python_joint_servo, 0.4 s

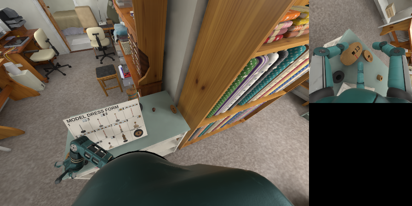R joints -38 18 86 42 -101 22, 384 408 824, 23 71 -67, 93 4 37, 69, tips 0 -43 152, 37 21 152, -37 21 152. Torso joints 655. Base. Head -24 52. Camera 99 -30 1543, 56 -25 -79, -41 -91 0
arm.servo_j([-0.667, 0.314, 1.499, 0.741, -1.761, 0.377])
arm.gripper.move(0.069)
arm.move_thumb(0.000, -0.043, 0.152)
arm.move_index(0.037, 0.021, 0.152)
arm.move_middle(-0.037, 0.021, 0.152)
torso.move(0.655)
base.move(0.000, 0.000, 0.000)
head.move(-0.421, 0.910)

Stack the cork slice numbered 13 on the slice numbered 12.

arm.servo_j([-0.678, 0.332, 1.412, 0.731, -1.702, 0.340])
arm.move_thumb(0.000, -0.042, 0.153)
